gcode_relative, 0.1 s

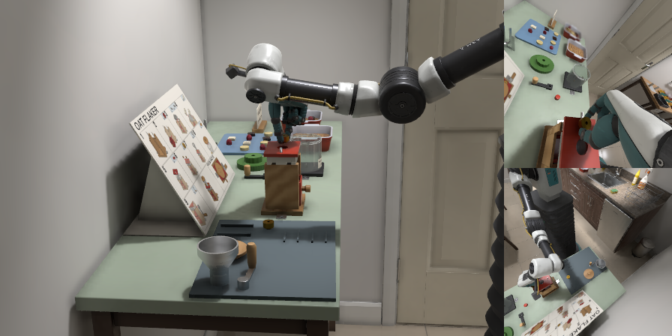R 476 -541 171, 0 0 -100, -64 -77 0, 9, tips 15 30 124, 15 63 125, 7 44 63, -10 42 56, -22 41 51. Base. Camera 728 986 609, -10 -94 -32, -99 12 -4

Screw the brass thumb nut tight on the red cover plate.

G91 G1 X1.2 Y-0.1 Z-0.8 A0.1 B0.0 C1.4 S0.0
M100 (thumb) -1.8 -8.2 2.0
M100 (index) -1.0 7.9 1.9
M100 (ring) 0.3 -1.2 0.2
